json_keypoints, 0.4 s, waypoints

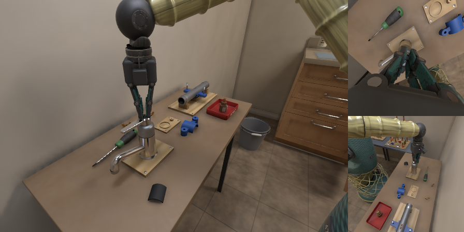R 674 -9 959, 1 0 -100, -74 -67 -1, 9. Camera 351 297 1199, 49 -70 -52, -82 -58 0
{"arm": {"points": [672.7, -9.6, 1078.8, 684.3, 0.3, 958.9, 662.8, -19.3, 958.7]}}

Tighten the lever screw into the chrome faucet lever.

{"arm": {"points": [666.4, -12.2, 1078.6, 677.3, -12.2, 958.6, 657.0, -13.4, 958.5]}}
